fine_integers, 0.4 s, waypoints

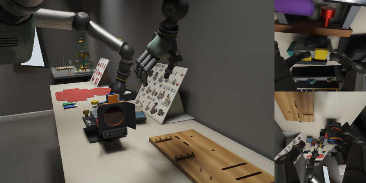R 456 -355 278, 0 47 -88, -100 0 0, 80, tips 0 -50 145, 23 48 147, 0 48 147, -23 48 146. L 506 127 49, -36 11 -93, -35 -94 2, 44, tips 0 32 129, 23 -102 129, 0 -30 130, -23 -100 131. Base. Camera -4 -1038 406, 48 85 -21, 86 -50 -5
45638,-35539,27754,-19425,19490,4913,8003,0,-4974,14485,2303,4772,14669,0,4800,14688,-2303,4779,14648,50568,12738,4935,-29887,5534,5914,4383,0,3156,12881,2303,-10213,12941,0,-2998,13004,-2303,-10037,13120,0,0,0

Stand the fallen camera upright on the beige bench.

45609,-35501,27784,-19429,19492,4901,7982,0,-4954,14474,2303,4767,14677,0,4831,14675,-2303,4710,14677,50534,12537,4954,-29316,5381,7334,4376,0,3130,12876,2303,-10221,12970,0,-2953,12997,-2303,-10278,12897,-14,2,0
